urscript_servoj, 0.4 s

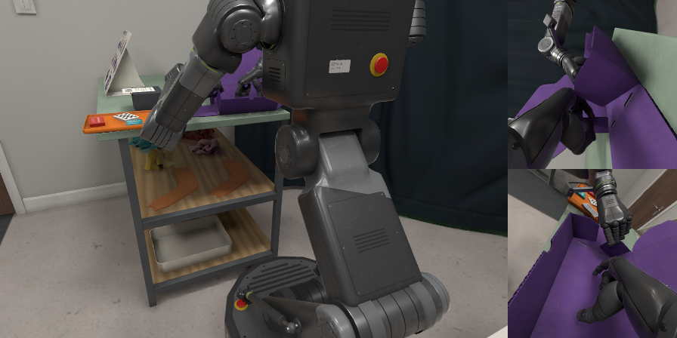R joints 73 23 -75 78 87 -58 -29, 531 -5 846, 0 0 -100, 25 97 0, 53, tips 15 1 125, 15 93 125, 6 44 72, -10 41 64, -21 39 58. L joints 29 28 -20 94 79 -49 -89, 572 129 867, 71 -25 -65, 3 94 -34, 0, tips 11 -38 107, 19 -51 108, 7 -47 62, -10 -43 56, -22 -42 51. Torso joints 267. Base. Camera -610 444 1148, 83 -35 -44, -38 -93 2
servoj([1.2676, 0.4052, -1.3133, 1.3528, 1.5123, -1.0191, -0.4990]) # right
rq_move(115) # right
set_thumb([0.015, 0.001, 0.125]) # right
set_index([0.015, 0.093, 0.125]) # right
set_middle([0.006, 0.044, 0.072]) # right
set_ring([-0.010, 0.041, 0.064]) # right
set_little([-0.021, 0.039, 0.058]) # right
servoj([0.5062, 0.4938, -0.3516, 1.6440, 1.3770, -0.8638, -1.5598]) # left
rq_move(255) # left
set_thumb([0.011, -0.038, 0.107]) # left
set_index([0.019, -0.051, 0.108]) # left
set_middle([0.007, -0.047, 0.062]) # left
set_ring([-0.010, -0.043, 0.056]) # left
set_little([-0.022, -0.042, 0.051]) # left
set_torso([0.267])
set_base([0.000, 0.000, 0.0000])

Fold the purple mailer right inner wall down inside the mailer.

servoj([1.3845, 0.5005, -1.3469, 1.6462, 1.2609, -1.0342, 0.1466]) # right
rq_move(110) # right
set_thumb([0.015, 0.000, 0.124]) # right
set_index([0.015, 0.094, 0.125]) # right
set_middle([0.006, 0.044, 0.074]) # right
set_ring([-0.010, 0.041, 0.066]) # right
set_little([-0.021, 0.039, 0.060]) # right
servoj([0.5089, 0.4836, -0.3593, 1.6077, 1.3899, -0.8730, -1.5729]) # left
set_thumb([0.020, -0.057, 0.094]) # left
set_index([0.023, -0.036, 0.095]) # left
set_middle([0.007, -0.045, 0.063]) # left
set_ring([-0.011, -0.043, 0.056]) # left
set_little([-0.021, -0.041, 0.051]) # left
set_base([0.000, 0.000, -0.0004])
